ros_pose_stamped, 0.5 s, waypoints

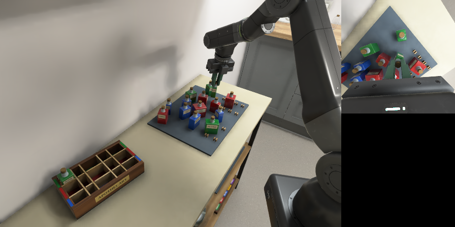R 352 -570 122, 5 -11 -99, -90 -44 0, 14. Base. Camera 432 375 638, 10 -79 -61, -99 -16 4
pose: {position: {x: 0.3524, y: -0.5701, z: 0.1215}, orientation: {x: 0.847, y: -0.527, z: 0.052, w: 0.033}}
gripper: {position: 0.0143}
base: {forward: 0.0000, left: 0.0000, turn_left: 0.000}

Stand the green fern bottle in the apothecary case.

pose: {position: {x: 0.3968, y: -0.5113, z: 0.1883}, orientation: {x: 0.866, y: -0.497, z: 0.053, w: 0.031}}
gripper: {position: 0.0005}
base: {forward: -0.0002, left: -0.0002, turn_left: 0.000}
